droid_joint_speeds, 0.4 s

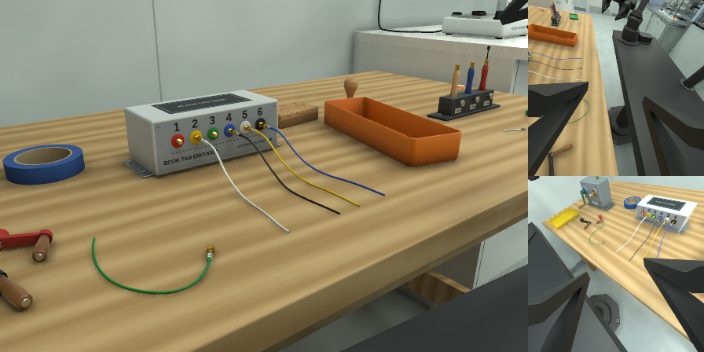R joints 48 -37 144 13 19 161, 264 -224 232, 50 65 -57, 82 -57 6, 66. L joints 16 -11 118 62 80 74, 298 220 276, -20 -84 -50, -97 25 -3, 66. Camera -16 230 264, 80 -47 -37, -51 -86 -1

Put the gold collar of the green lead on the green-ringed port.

[0.02, 0.05, -0.03, -0.06, 0.01, 0.00, 0.14, 0.00, 0.00, 0.00, 0.00, 0.00, -0.01, 0.00]
